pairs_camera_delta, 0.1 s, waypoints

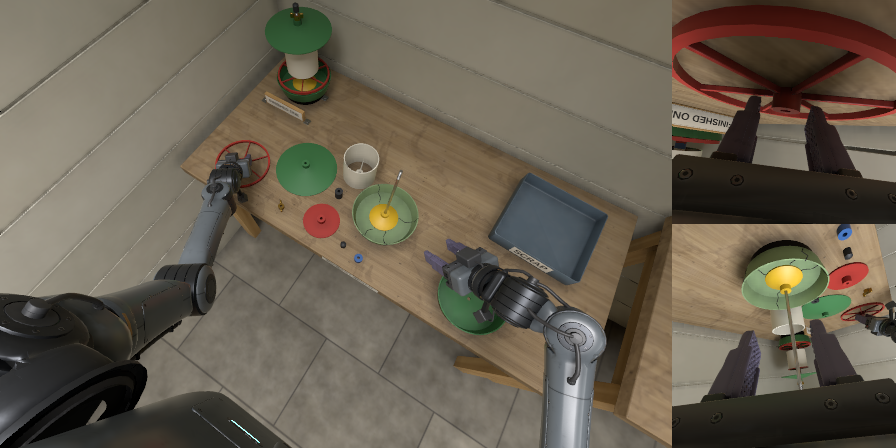R 239 64 697, -33 -32 89, -89 43 -17, 50. L -321 -217 1028, -6 -48 88, -100 7 -3, 45. Base. Camera 907, 0 -36 -93

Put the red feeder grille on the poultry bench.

R: position x=+0 y=+0 z=+0 rotation rx=+0.3 ry=+0.1 rz=+0.4 | L: position x=-1 y=+0 z=-1 grip=+1 | base forward=+0 left=+0 turn_left=+0.0
